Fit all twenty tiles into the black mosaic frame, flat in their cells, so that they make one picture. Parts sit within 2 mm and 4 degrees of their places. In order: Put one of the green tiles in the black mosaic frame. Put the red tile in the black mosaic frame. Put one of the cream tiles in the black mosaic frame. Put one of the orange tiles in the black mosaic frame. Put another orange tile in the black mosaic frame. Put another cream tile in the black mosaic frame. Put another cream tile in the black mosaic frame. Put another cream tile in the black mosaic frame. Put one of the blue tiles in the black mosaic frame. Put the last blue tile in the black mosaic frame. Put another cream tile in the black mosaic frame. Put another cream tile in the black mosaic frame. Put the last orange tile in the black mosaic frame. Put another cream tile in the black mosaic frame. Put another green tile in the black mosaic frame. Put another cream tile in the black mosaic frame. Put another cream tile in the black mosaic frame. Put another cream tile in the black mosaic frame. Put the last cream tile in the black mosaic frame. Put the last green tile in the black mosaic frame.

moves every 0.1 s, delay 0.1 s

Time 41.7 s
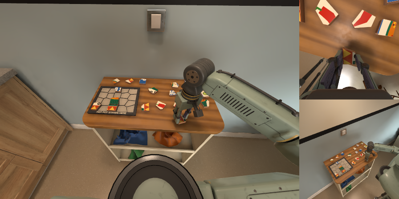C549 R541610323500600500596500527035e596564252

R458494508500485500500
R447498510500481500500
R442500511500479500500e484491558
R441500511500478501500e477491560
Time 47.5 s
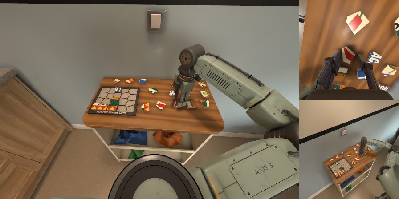C549 R543612350500600500466500594050e592565275

hold
R500505500
R501509500
R501510500
R500507500500499500500
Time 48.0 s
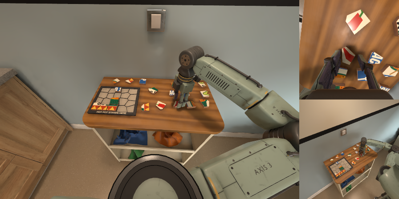C549 R543614350500600500467500594050e592567275

R500505500
R500502500500500500487
hold
hold
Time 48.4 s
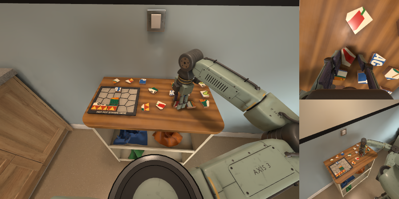C549 R543616350500600500466500594046e592568275

hold
R500499500
R500491500
R499482500500501500495e499490500
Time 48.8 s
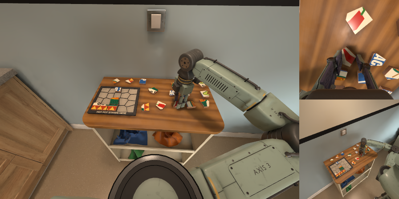C549 R543615350500600500466500594040e592567275

R495478500e497486503
R489480500500500500500e496487506
R476487500e494490513
R461493501e490492523
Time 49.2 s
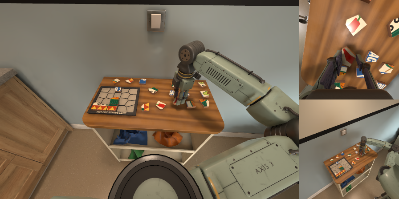C549 R541608350500600500467500594040e591563276

R451498501e487493529
R446500501e484492532
R445500500500499501500e479490535
R444500500e477492536
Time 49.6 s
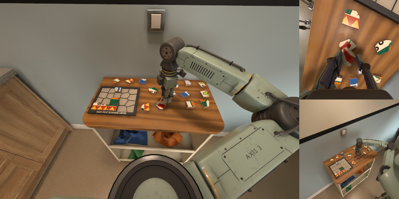C549 R518606350501600500466500594040e583557292

R445500501e473493537
R444500501e470492537
R445500501500499500500e469493535
R449501501e468494532
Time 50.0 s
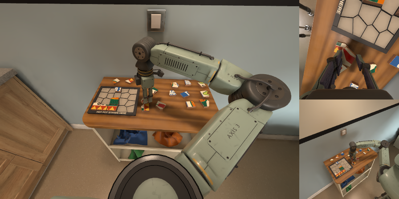C549 R494606350500600500466500594040e570554308

R458504500e472496525
R470505500
R484506500
R494506500
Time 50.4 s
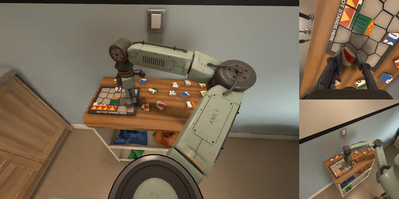C549 R478607350501600500465500594040e561553316

R499504500
hold
R501501501
hold
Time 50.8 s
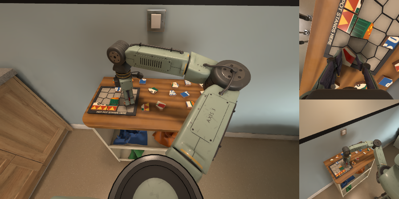C549 R476609350500600500465500594040e560554317

R500500500
hold
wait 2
R501504501
R501509501
